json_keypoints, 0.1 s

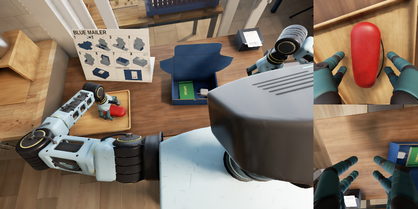R 408 -247 210, 0 0 -100, 2 100 0, 32, tips 19 -24 131, 19 24 131, -19 24 131, -19 -25 131. L 370 460 41, 0 0 -100, -98 20 0, 87, tips 19 51 131, 19 -52 131, -19 -51 131, -19 52 131. Base. Camera 29 130 859, 40 9 -91, -1 -99 -10
{"right": {"points": [408.5, -247.0, 330.1, 407.8, -272.8, 210.0, 409.0, -220.9, 210.1], "thumb": [18.5, -24.0, 131.1], "index": [18.6, 24.1, 131.1], "middle": [-18.6, 24.0, 131.1], "ring": [-18.6, -24.7, 131.5]}, "left": {"points": [370.3, 460.1, 160.6, 317.9, 471.4, 40.6, 422.6, 449.5, 40.5], "thumb": [19.0, 51.4, 130.8], "index": [18.6, -51.8, 131.2], "middle": [-18.6, -51.4, 131.0], "ring": [-18.6, 51.6, 131.2]}, "base": [0.0, 0.0, 0.000]}

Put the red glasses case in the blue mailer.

{"right": {"points": [408.6, -246.9, 330.0, 407.9, -272.6, 210.0, 409.1, -220.9, 210.1], "thumb": [18.5, -23.9, 131.2], "index": [18.6, 24.3, 131.2], "middle": [-18.6, 24.0, 131.2], "ring": [-18.6, -24.6, 131.5]}, "left": {"points": [370.0, 460.3, 153.5, 317.8, 471.8, 33.5, 422.7, 449.9, 33.6], "thumb": [19.0, 51.6, 130.8], "index": [18.6, -51.7, 131.1], "middle": [-18.6, -51.8, 131.0], "ring": [-18.6, 52.0, 131.1]}, "base": [-0.1, -0.1, 0.000]}
